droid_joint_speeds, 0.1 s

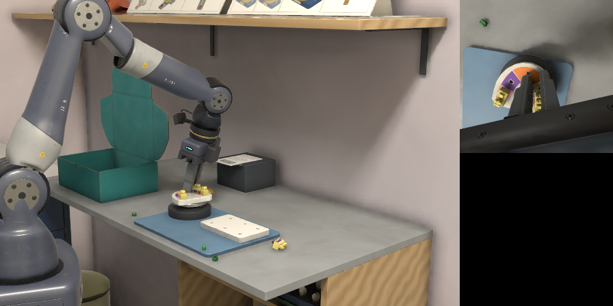R joints -10 29 88 13 74 48, 445 115 69, -20 19 -96, 68 73 0, 13. Torso joints 478. Camera 72 -1333 480, 30 93 -22, 95 -31 0

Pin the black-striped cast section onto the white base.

[0.00, -0.01, 0.02, 0.00, -0.04, -0.01, 0.97, 0.002]
